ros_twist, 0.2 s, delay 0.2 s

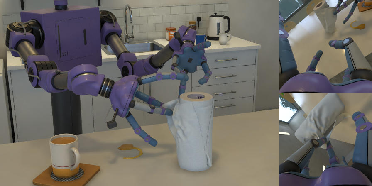R 954 -315 1187, 71 60 -37, -64 77 0, 0, tips 0 -7 181, 115 0 177, 0 9 183, -116 0 177. L 856 -45 1214, 65 -64 -41, -59 -76 26, 37, tips 0 29 179, 146 0 157, 0 -28 179, -145 0 159. Camera 1782 -1286 1633, -67 69 -29, 72 69 -2

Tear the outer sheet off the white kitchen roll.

right_twist: {linear: {x: -0.020, y: 0.051, z: 0.030}, angular: {x: 0.01, y: -0.01, z: -0.21}}
right_gripper: {position: 0.000}
right_thumb: {thumb_x: 0.000, thumb_y: 0.000, thumb_z: 0.000}
right_index: {index_x: 0.000, index_y: 0.000, index_z: 0.000}
right_middle: {middle_x: 0.000, middle_y: 0.000, middle_z: 0.000}
right_ring: {ring_x: 0.000, ring_y: 0.000, ring_z: 0.000}
left_twist: {linear: {x: 0.000, y: 0.000, z: 0.000}, angular: {x: 0.00, y: 0.00, z: 0.00}}
left_gripper: {position: 0.037}
left_thumb: {thumb_x: 0.000, thumb_y: 0.000, thumb_z: 0.000}
left_index: {index_x: 0.000, index_y: 0.000, index_z: 0.000}
left_middle: {middle_x: 0.000, middle_y: 0.000, middle_z: 0.000}
left_ring: {ring_x: 0.000, ring_y: 0.000, ring_z: 0.000}
